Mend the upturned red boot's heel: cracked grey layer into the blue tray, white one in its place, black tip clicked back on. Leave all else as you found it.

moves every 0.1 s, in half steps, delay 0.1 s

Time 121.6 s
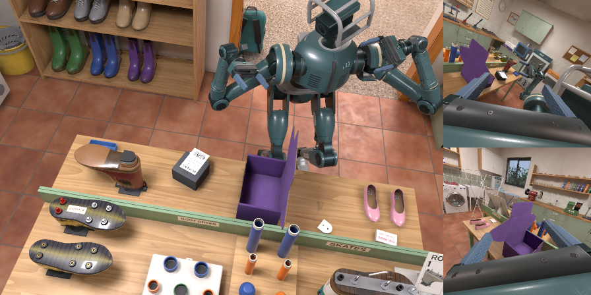C554 R544776519550508414423459452110e511847568 L650751540406507466466470589110e739808538

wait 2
B500498500
B500496500
B499494500
B499493499
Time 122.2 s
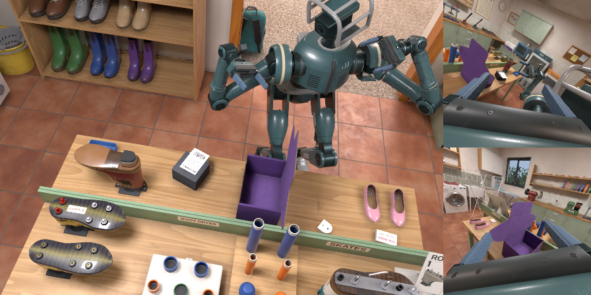C554 R543776519550508414423459452110e510847568 L648751540406507466465470589110e738808538

B499491499
B499489499
B499487499
B499485499
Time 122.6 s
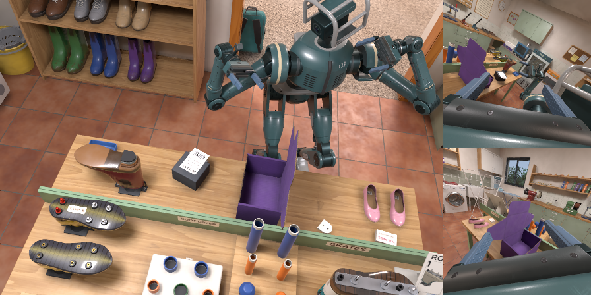C554 R538776519550508414423459452110e505847568 L643751540406507466466470589110e733808538

B499484499
B499482499
B498480499
B498479499
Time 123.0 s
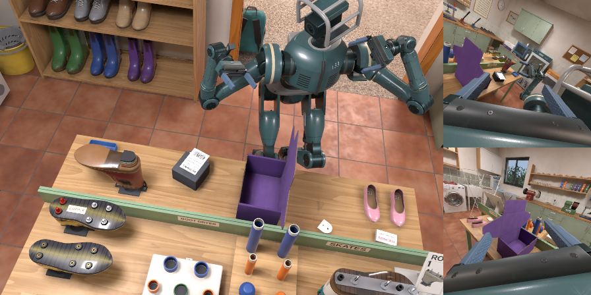C554 R530776519549508413423459452110e497847568 L636751540406507467466470589110e725808538

B498477498
B498476498
B498474498
B498473498
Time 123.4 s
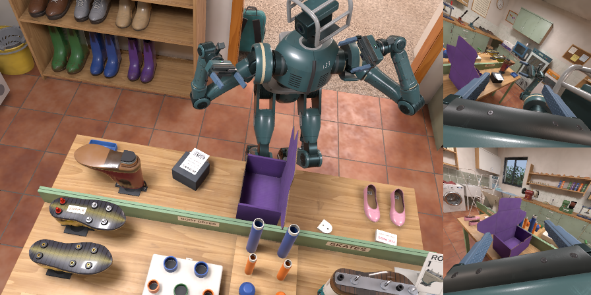C554 R519776519549508413422459452110e486847569 L625751540406507467467470589110e714808537

B498472498
B497470498
B497469498
B497468498
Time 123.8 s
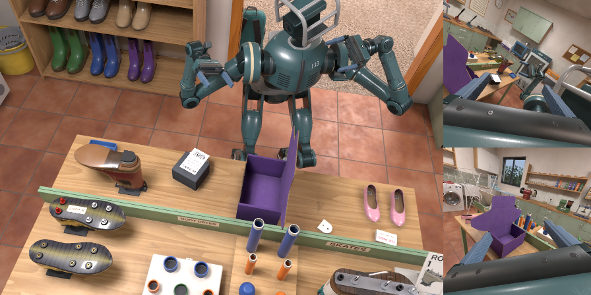C554 R506776520548508413422459453110e473847570 L611751540406507468467470590110e701808536

B497466498
B497465498
B497465497
B497464497
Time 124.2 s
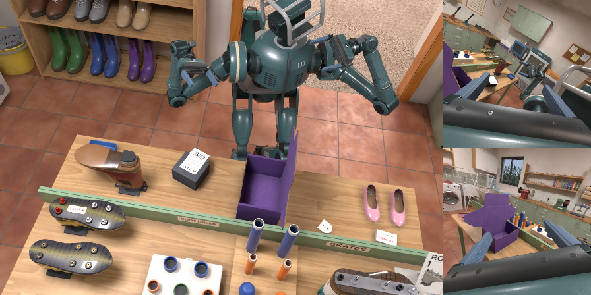C554 R488776521548508412422459454110e458847571 L594751539405507469468470590110e685808535

B497463497
B497462498
B497462498
B497461497
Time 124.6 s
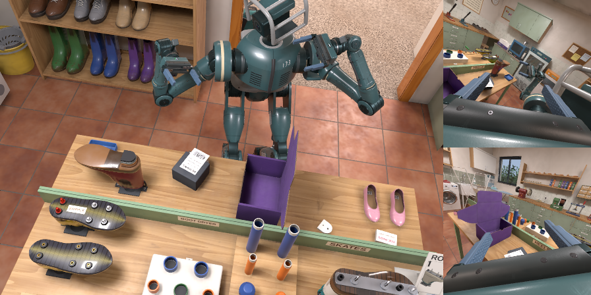C554 R473776521547508412421459454110e441847571 L579751539405507469468470590110e668808535

B497461497
B496460497
B496460497
B497460497
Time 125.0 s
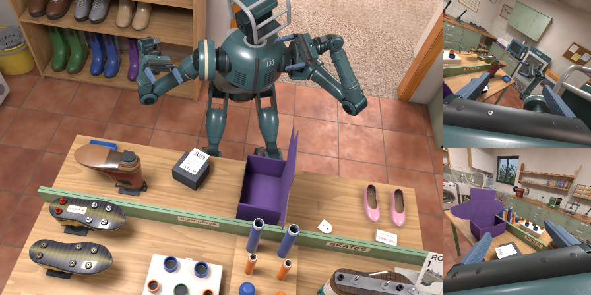C554 R452776523546508412421459455110e423847573 L558751540405507470469470590110e650808534

B497459497
B497459497
B496459498
B496459498
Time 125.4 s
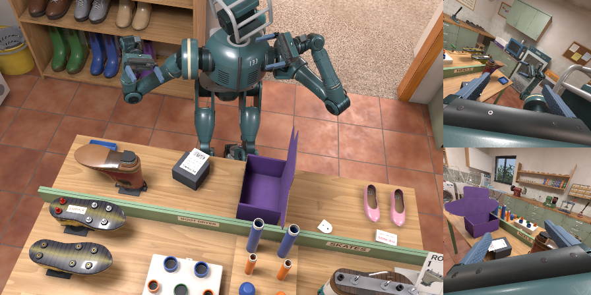C554 R436776524546508411421459455110e405847574 L542751540405507471470470591110e631808533

B496460497
B497460497
B497460497
B497461497
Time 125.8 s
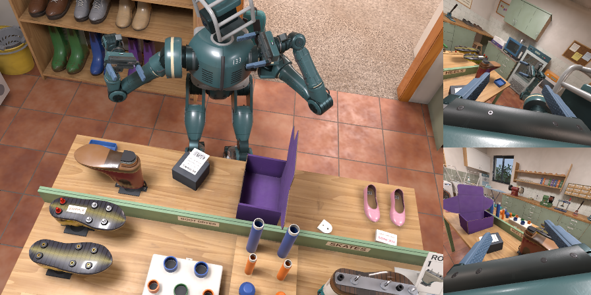C554 R417776525545508411420459456110e387847576 L524751540404507472471470591110e613808533

B497462497
B497462498
B497462498
B496463497
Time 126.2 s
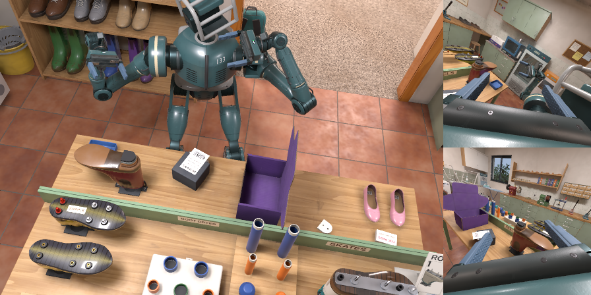C554 R400776526544508411420459457110e370847578 L507751541404507472471470591110e596808533

B496464497
B497464498
B498466498
B497467497
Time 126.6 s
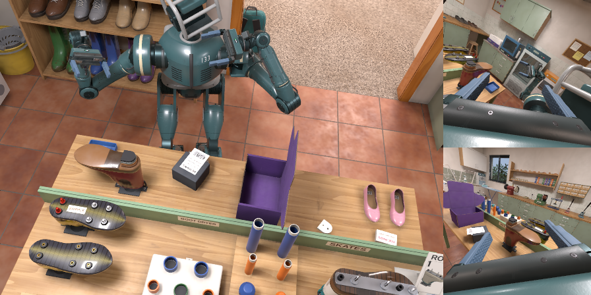C554 R384776528544508410420459457110e354847579 L490751541404507473472470591110e579808533

B497468497
B497469498
B498470498
B498471498
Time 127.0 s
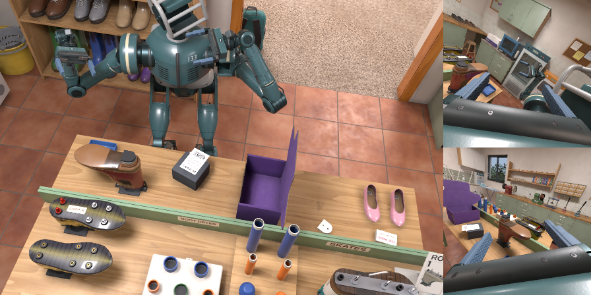C554 R368776530543508410419459458110e340847581 L475751542404507474473470591110e565808533

B498473498
B498474499
B498475499
B498477498
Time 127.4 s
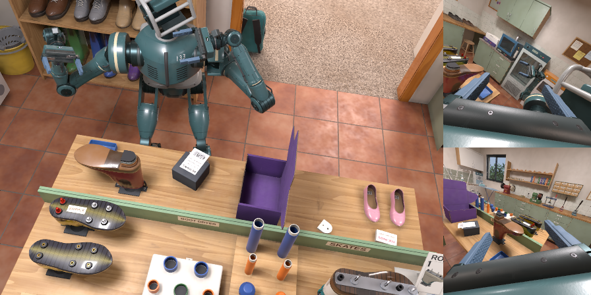C554 R358776530542508410419459458110e329847582 L464751543404507474473470592110e553808533

B498479498
B498481499
B498482499
B499483499
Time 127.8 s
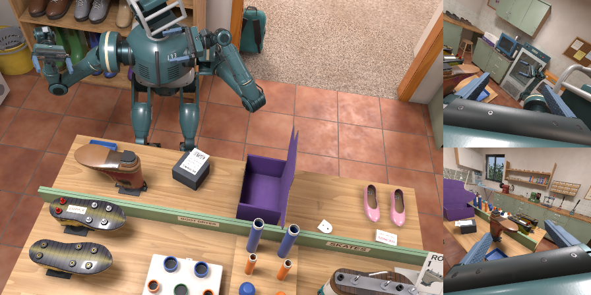C554 R349776532542508410419459459110e320847584 L455751543404507475474470592110e544808534

B499485499
B499487499
B499489499
B499491499
